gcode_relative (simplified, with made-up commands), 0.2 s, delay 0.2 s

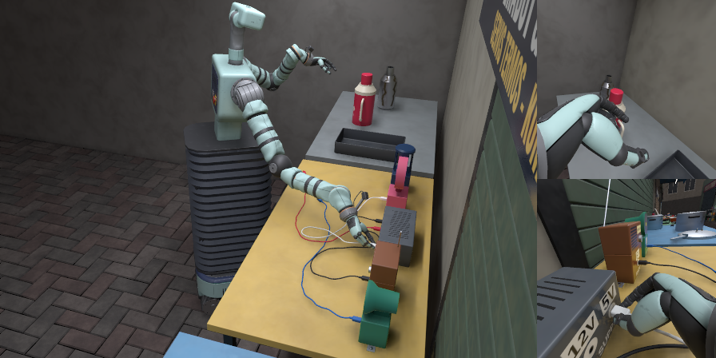R 357 -827 42, 66 -40 -64, -53 -85 -1, 3, tips 13 29 103, 13 51 105, 6 38 52. L 515 147 351, 60 -60 -53, -71 -71 -1, 32, tips 13 -9 104, 12 -70 105, 5 -37 62. Base. Camera -269 -2040 1033, 18 85 -49, 98 -21 1

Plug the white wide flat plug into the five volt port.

T1 G91 G1 X0.0 Y0.0 Z0.0 A0.0 B0.0 C0.0 S0.0
T2 G91 G1 X0.0 Y0.0 Z0.0 A0.0 B0.0 C0.0 S31.7
